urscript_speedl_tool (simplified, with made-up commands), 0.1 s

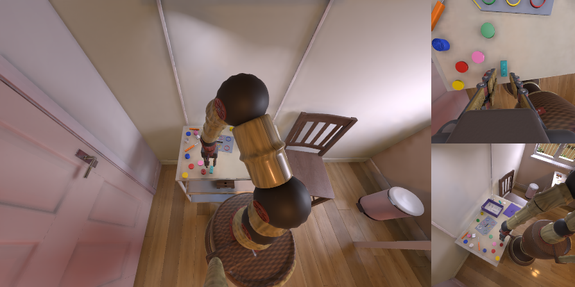R -30 846 419, 1 100 0, 100 -1 -10, 32. Base. Camera 950, 0 82 57, 100 0 0

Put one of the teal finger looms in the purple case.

speedl(in_tool([-0.007, -0.008, 0.055, 0.00, 0.00, 0.00]), a=5)
rq_move(193)
set_base([0.000, 0.000, 0.00])
